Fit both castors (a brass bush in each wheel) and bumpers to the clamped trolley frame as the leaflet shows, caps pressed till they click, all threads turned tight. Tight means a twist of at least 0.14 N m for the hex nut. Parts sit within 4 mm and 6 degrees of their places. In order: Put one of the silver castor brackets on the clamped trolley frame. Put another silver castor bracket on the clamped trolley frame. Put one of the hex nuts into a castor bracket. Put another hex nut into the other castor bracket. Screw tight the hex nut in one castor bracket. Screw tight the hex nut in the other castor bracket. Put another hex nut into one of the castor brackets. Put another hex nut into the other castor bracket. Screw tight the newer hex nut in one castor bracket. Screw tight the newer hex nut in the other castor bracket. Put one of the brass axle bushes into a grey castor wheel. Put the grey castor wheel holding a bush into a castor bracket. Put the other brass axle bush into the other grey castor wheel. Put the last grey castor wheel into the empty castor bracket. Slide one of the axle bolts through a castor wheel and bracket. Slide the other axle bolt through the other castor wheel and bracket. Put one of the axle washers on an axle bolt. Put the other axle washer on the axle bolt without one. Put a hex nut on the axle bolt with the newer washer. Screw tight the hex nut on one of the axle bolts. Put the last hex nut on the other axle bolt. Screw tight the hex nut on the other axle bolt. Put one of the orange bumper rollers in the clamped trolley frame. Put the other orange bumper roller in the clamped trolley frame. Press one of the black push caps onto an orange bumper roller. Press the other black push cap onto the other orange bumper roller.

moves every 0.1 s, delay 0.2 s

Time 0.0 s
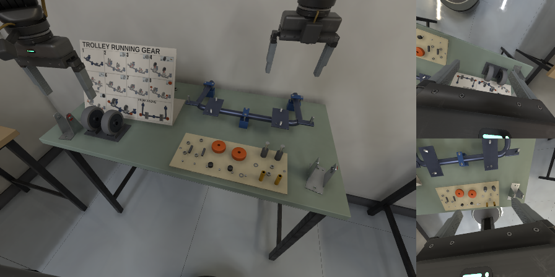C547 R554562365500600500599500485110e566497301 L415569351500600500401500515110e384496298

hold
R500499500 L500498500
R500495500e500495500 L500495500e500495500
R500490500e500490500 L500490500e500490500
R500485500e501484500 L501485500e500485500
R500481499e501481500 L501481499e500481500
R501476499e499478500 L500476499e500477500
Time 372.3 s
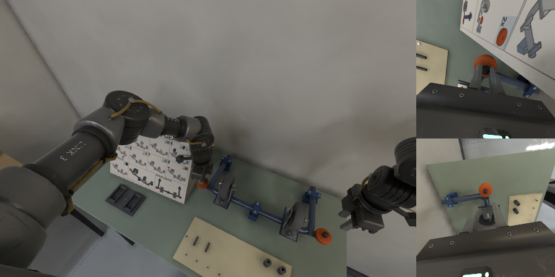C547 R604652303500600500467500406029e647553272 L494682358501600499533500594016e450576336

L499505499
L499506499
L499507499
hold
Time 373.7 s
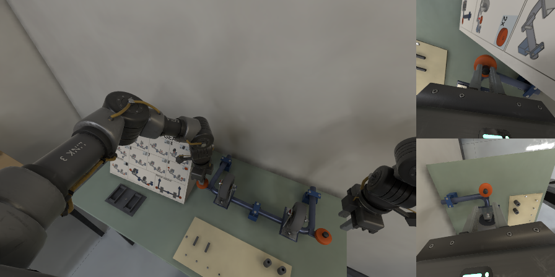C547 R604652303500600500467500406029e647553272 L494683358501600500533500594016e450576336

hold
L499498498500500500514
hold
L499498499
hold
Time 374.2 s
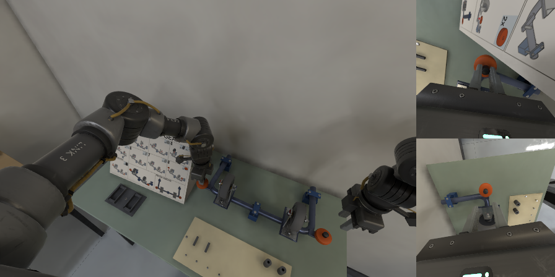C547 R604652303500600500467500406029e647553272 L494683357501600500533500594028e449576336

hold
hold
L500497500
L500491500
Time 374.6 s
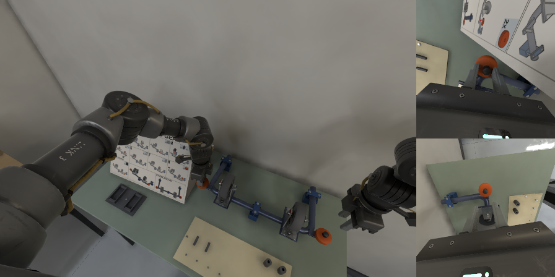C547 R604652303500600500467500406029e648553272 L494682357501600500533500594030e450576336

L500477500
L500460500e493469507
L500446500
L499440500
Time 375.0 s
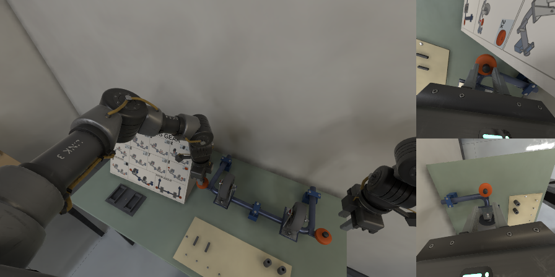C547 R604652303500600500467500406029e648553272 L494677358501600500533500594030e447569338

L499447500
L499462500
L500479500
L500492500
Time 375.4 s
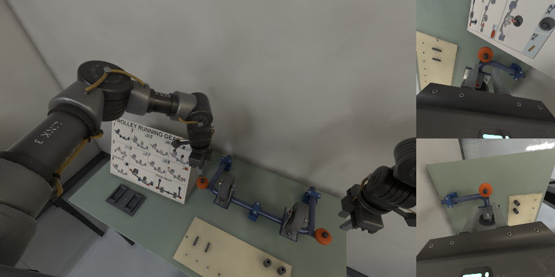C547 R604652303500600500467500406029e647554273 L494656358501600500533499594030e443556340

L500498500
hold
hold
hold
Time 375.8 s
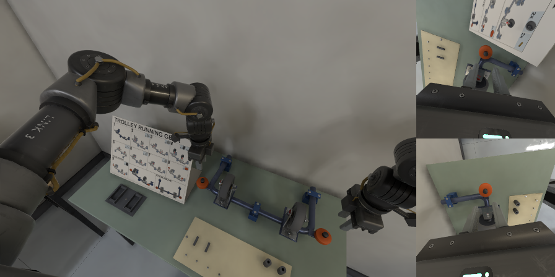C547 R604652303500600500467500406029e647553272 L494652358501600500533500594030e443554339

hold
L501500500
hold
hold
L500500500
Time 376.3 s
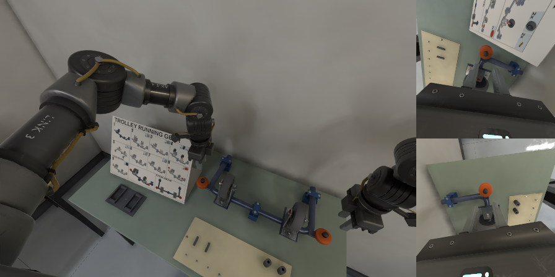C547 R604652303500600500467500406029e648553273 L494652358501600500533500594030e443554339

hold
hold
hold
hold
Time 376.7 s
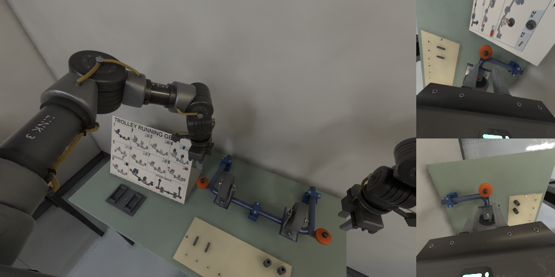C547 R604652303500600500467500406029e648553273 L494652358501600500533500594030e443554340

hold
hold
hold
hold
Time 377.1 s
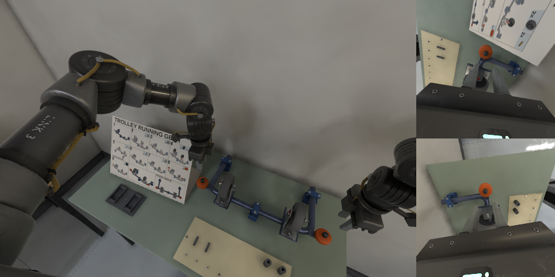C547 R604652303500600500467500406029e647553273 L494652358501600500533500594030e443554339

done
